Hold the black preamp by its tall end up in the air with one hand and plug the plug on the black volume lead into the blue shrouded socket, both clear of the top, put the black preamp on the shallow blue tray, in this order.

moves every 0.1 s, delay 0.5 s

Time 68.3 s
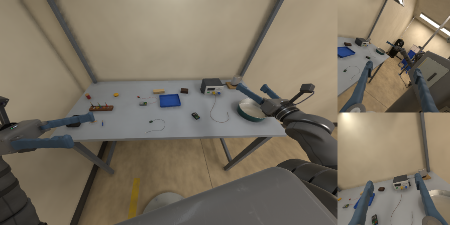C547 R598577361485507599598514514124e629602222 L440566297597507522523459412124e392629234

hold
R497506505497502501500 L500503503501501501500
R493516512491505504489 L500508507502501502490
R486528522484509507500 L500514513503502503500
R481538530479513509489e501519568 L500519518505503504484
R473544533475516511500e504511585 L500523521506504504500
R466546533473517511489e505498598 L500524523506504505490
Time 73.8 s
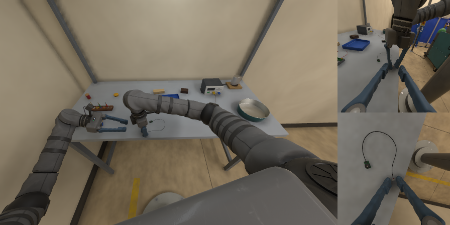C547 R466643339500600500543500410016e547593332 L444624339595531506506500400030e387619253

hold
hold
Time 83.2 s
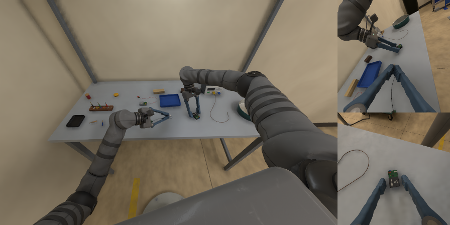C547 R545641373526586457414500448048e579561339 L500624356577544546512562422000e420633257

R500500500500500500465
hold
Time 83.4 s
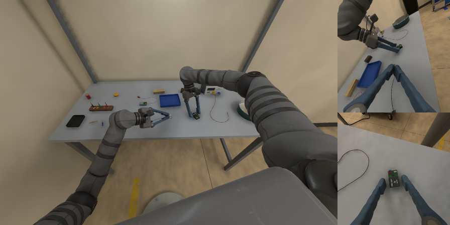C547 R545641373526587457414500448048e579561339 L500624356577544546512562422000e420633257

hold
hold
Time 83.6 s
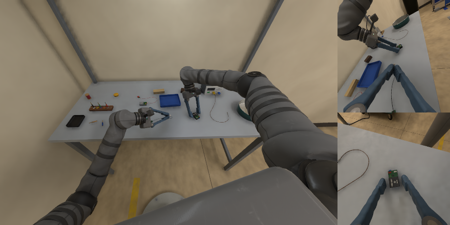C547 R545641373526587457414500448035e579561339 L500624356577544546512562422000e420633257

hold
hold
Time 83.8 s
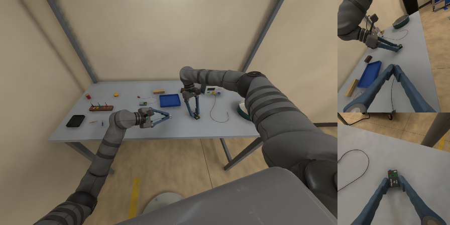C547 R545641373526587457414500448029e579561339 L500624356577544546512562422000e420633257

R498489500500502500500
R496478499499506500500
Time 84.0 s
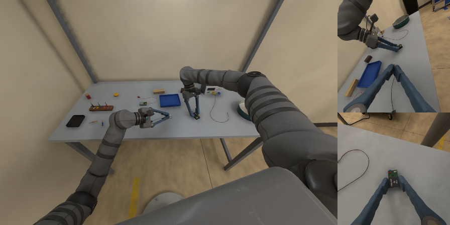C547 R545641373526587457414500448029e579561339 L500624356577544546512562422000e420633257

R491474496497517500500
R486477494494528500500
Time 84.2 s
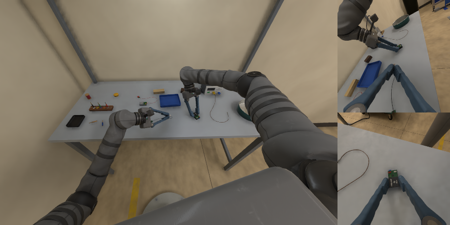C547 R545641373526587457414500448029e579561339 L500624356577544546512562422000e420633257

R483484492493534500500
R480488492493535500500e506514498
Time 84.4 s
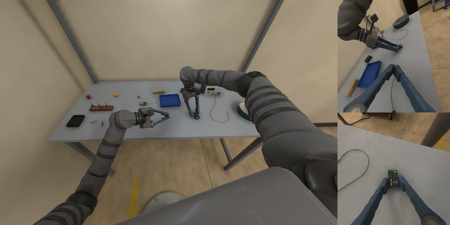C547 R545641373526587457414500449029e579561339 L500624356577544546512562422000e420633257

R480491492493535501500e514536493
R482493493493535501500e519549489
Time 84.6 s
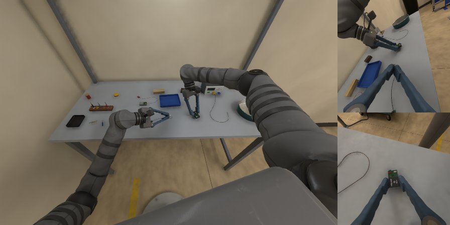C547 R544636372523586455411500455029e580558339 L500624356577543546512562422000e420633257

R484494494493536501500e523540487
R482495494493538502500
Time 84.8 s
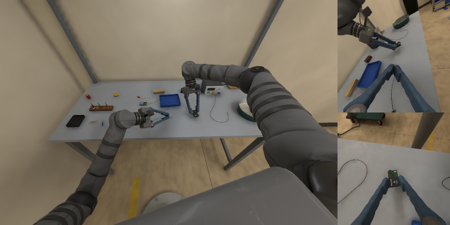C547 R541633371513584448404498473029e579556339 L500624356577544546512562422000e420633257

R480495494493540503500
R478496494493541504500
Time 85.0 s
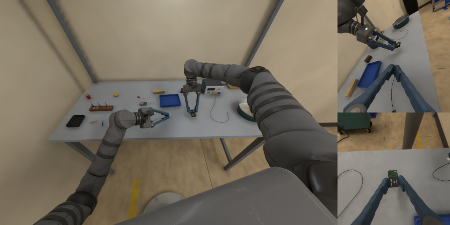C547 R537631370502582443400497493029e581561338 L500624356577543546512562422000e420633257

R478496494493541505500
R477497494494541506500
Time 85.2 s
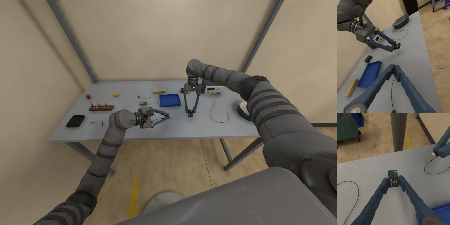C547 R534630368489580441401497514029e585568336 L500624356577543546512562422000e420633257

R477497495495540506500
R476496494496538506500
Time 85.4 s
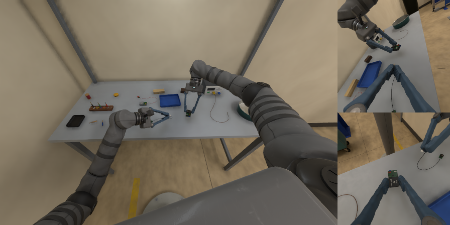C547 R531629367475577442407497536029e590571334 L500624356577543546512562422000e420633257

R476495494497532506500
R476494492498522505500
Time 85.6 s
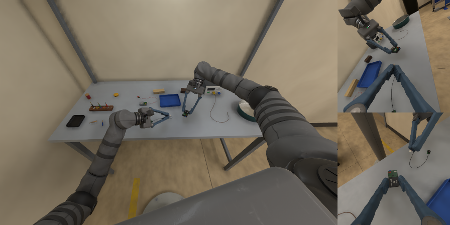C547 R527629366460575447418497558029e597573330 L500624356577543546512562422000e420633257

R479494492499513503500
R486496495
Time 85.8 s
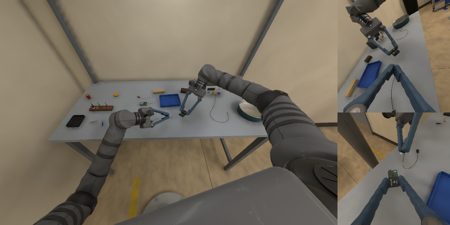C547 R523628365446572456434497575029e605575325 L500624356577543546512562422000e420633257

hold
hold
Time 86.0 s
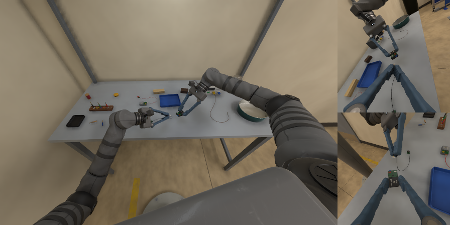C547 R519628364436569466451497587029e611576320 L500624356577543546512562422000e420633257

R500500499
hold
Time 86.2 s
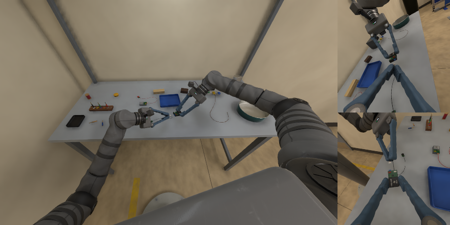C547 R515627363432567472460497592029e614576318 L500624356577543546512562422000e420633257

hold
hold
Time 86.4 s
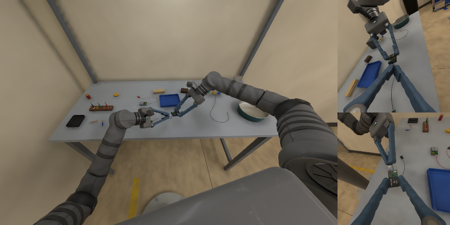C547 R514626363431567473462497592029e614576318 L500624356577543546512562422000e420633257

hold
hold
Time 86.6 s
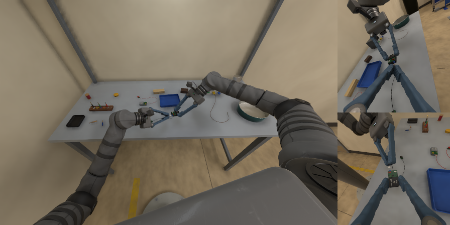C547 R514626362431567473462497592029e614576318 L500624356577544546512562422000e420633257

hold
R499500501502499501500 L501500500
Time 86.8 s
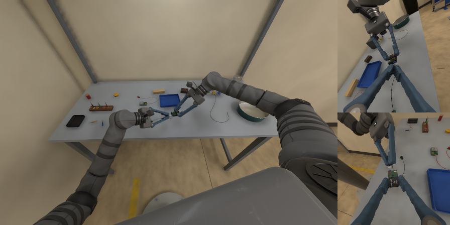C547 R514626362431567473462497592029e614576318 L500624356577544546512562422000e420633257

R499499501505497502500 L502500501
R499499501507496502500 L503500501
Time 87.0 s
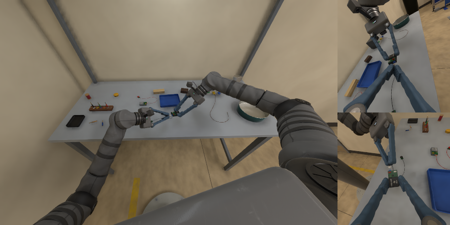C547 R514626362431567473462497592029e614576318 L500624356577544546512562422000e420633257

R499499501508496502500 L503501501
L503501501
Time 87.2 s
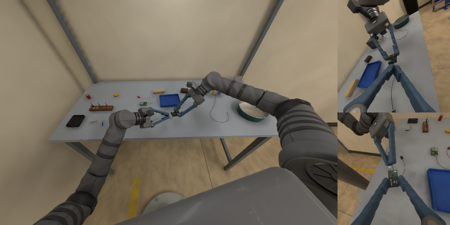C547 R514626362431567473462497592029e614576318 L500624356577544546512562422000e420633257

L503501501
L503501501
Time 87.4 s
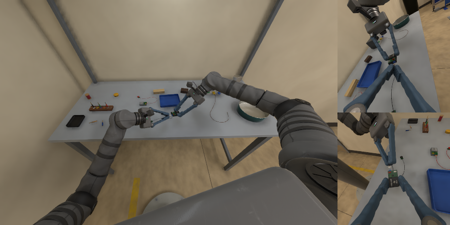C547 R513626363431567474460495592029e614576318 L500624356577544546512562422000e420633257

L503501501
L503501502
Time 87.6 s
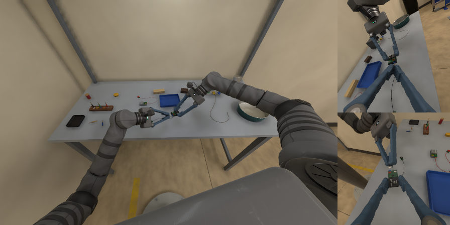C547 R513626363430567475458490590029e615577317 L501624357577544546512562422000e420633258

hold
L502500501
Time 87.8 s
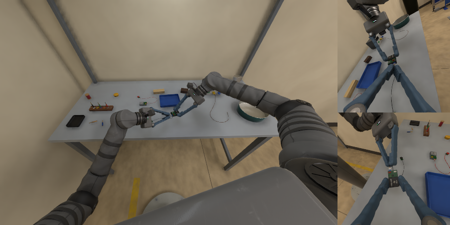C547 R513626363430568476457488590029e615577317 L501625357577544546512562422000e421633258

hold
hold
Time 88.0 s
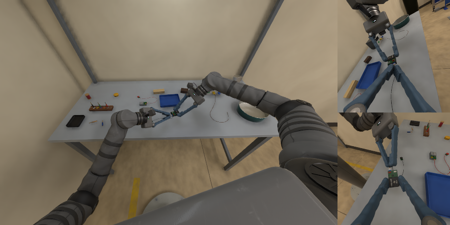C547 R513626363430568476457488590029e615577317 L502625357577544546512562422000e421633258

hold
L501501501
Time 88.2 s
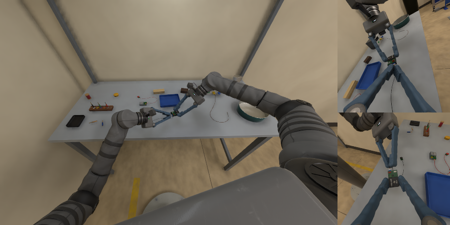C547 R513626363430568476457488590029e615577317 L502625357577544546512562422000e422633258

L502501501
L503501501
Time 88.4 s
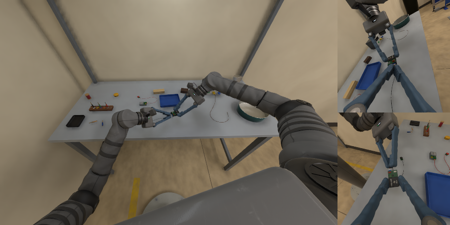C547 R513626363430568476457488590029e615577317 L502625357577544546512562422000e422633258

hold
L502501501
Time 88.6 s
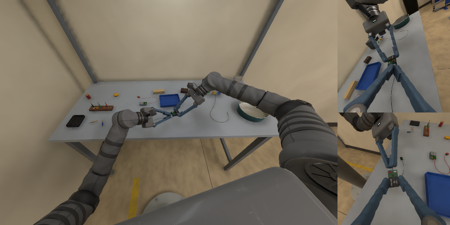C547 R513626363430568476457488590029e615577317 L503625357577544546512562422000e422633258

hold
hold
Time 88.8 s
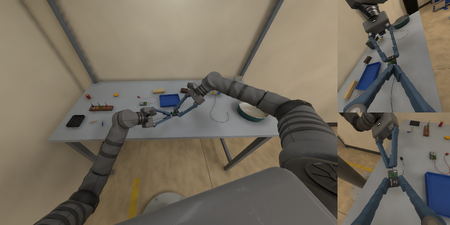C547 R513626363430568476457488590029e615577317 L503625357577544546512562422000e422633258

L500500500
hold
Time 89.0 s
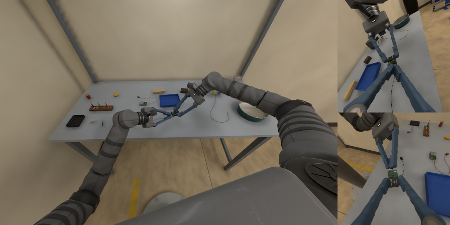C547 R513626363430568476457488590029e615577317 L503625358577543546512562422000e422633258

hold
L501499500
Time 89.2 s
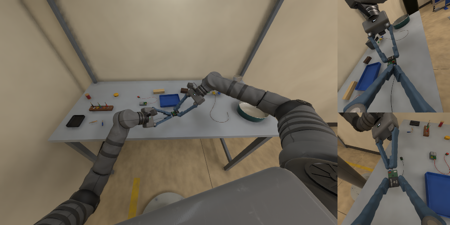C547 R513626363430568476457488590029e615577317 L503625358577543546512562422000e422633259

hold
L503499500
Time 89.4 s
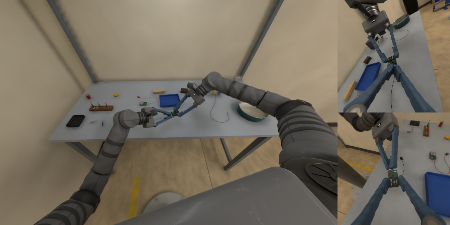C547 R513626363430568476457488590029e615577317 L503625358577543546512562422000e422633259

L504500501
L505501503
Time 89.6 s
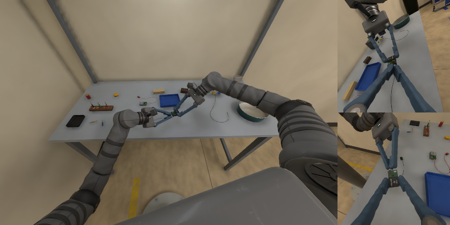C547 R513626363430568476457488590029e615577317 L503625358577543546512562422000e422633259

R500500500 L506501504
L507501504
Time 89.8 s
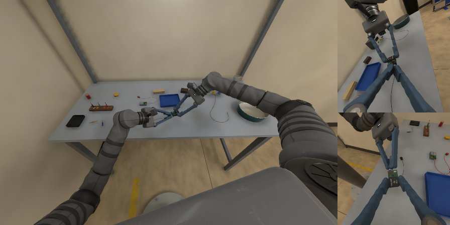C547 R513626363430568476457488590029e615577317 L504625358577544546512562422000e422633259

L508501505
L509501505
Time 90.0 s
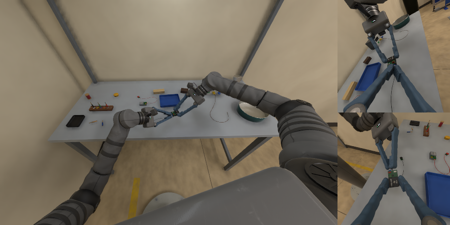C547 R513626363430568476457488590029e615577317 L504625358577544546512562422000e423633259

L509501505
L510501506
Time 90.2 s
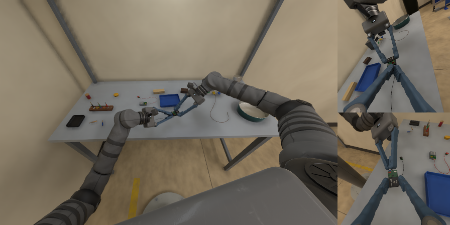C547 R514626363430568476458488590029e615577317 L505625358577544546512562422000e423633259

L511501506
hold
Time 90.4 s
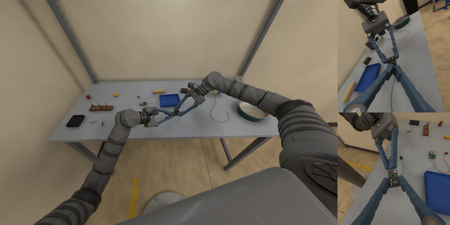C547 R514626364431568477458488590029e615576317 L505625358577544546511562422000e423633260

hold
L504500501e506501500
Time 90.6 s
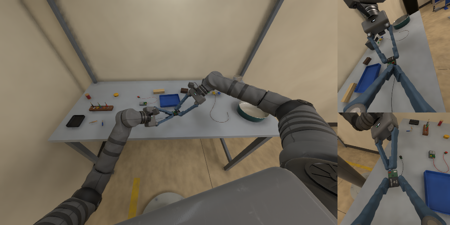C547 R515626364431568477458488590029e615576317 L506625359577544546511562422000e424632260

L500500499e503502497
L496500496e499502496
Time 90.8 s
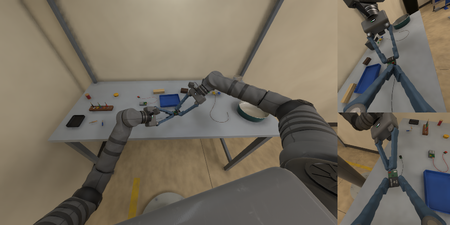C547 R515626364431569477458488590029e616576317 L507626359577544546511562422000e424632261

L493500495500500500500e496502495
L492499495
